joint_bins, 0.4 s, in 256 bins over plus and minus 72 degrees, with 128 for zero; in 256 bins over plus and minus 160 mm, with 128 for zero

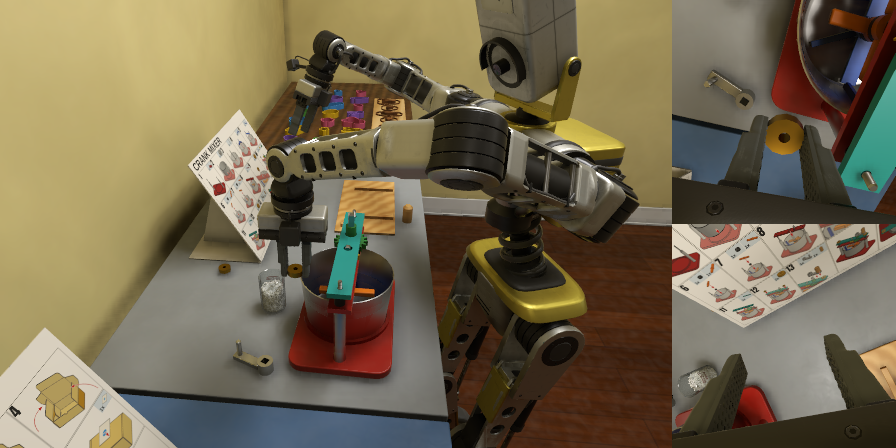R joints 98 85 -72 114 -89 94 -115, 406 -391 299, 38 1 -93, -54 -81 -23, 64. L joints 120 14 -125 83 -56 70 -54, 489 68 205, 1 0 -100, -95 30 -1, 27. Torso joints 469. Base. Camera 567 745 705, -19 -84 -52, -98 22 0

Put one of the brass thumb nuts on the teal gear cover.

128 128 128 128 128 128 128 148 143 150 126 159 125 129 157 40 128 128 128 128
